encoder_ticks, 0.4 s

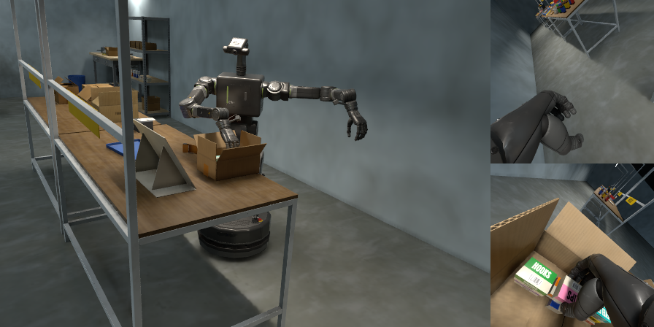R joints 77 6 -73 63 61 -59 11, 605 81 873, 0 0 -100, 72 70 0, 40, tips 12 12 125, 21 67 126, 4 67 125, -13 67 122, -27 82 109. L joints 51 92 -40 77 75 -68 28, 408 694 979, -6 -5 -100, -76 -64 7, 40, tips 15 -19 124, 21 -74 126, 4 -75 125, -13 -75 121, -27 -77 109. Torso joints 258. Base. Camera 2499 445 1491, -93 -15 -32, -17 98 5
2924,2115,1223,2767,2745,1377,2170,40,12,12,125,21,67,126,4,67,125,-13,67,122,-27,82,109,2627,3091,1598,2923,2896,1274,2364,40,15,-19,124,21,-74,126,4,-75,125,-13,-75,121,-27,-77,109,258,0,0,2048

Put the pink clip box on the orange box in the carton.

2926,2118,1225,2774,2746,1370,2174,47,12,8,124,21,71,126,4,71,125,-13,71,122,-27,86,109,2627,3092,1598,2924,2897,1274,2364,40,15,-19,124,21,-74,126,4,-75,125,-13,-75,122,-27,-77,109,258,0,0,2048
